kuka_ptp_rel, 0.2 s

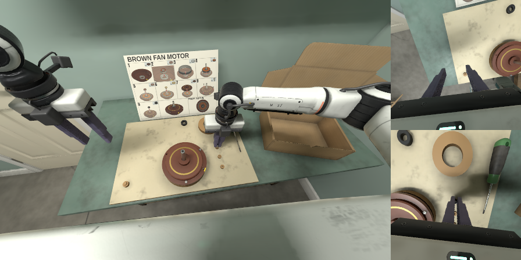R joints 77 36 -93 106 -103 83 -106, 419 -129 37, 0 0 -100, -3 -100 0, 7. L joints 104 65 -96 120 99 -93 55, 384 279 190, 0 0 -100, -1 -100 0, 60. Torso joints 392. Base. Camera 143 -7 532, 59 -5 -81, -9 -100 0

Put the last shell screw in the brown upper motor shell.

R: PTP_REL {A1 1.06, A2 0.03, A3 0.70, A4 0.60, A5 1.16, A6 1.11, A7 -0.20}
R: GRIP(0.0)
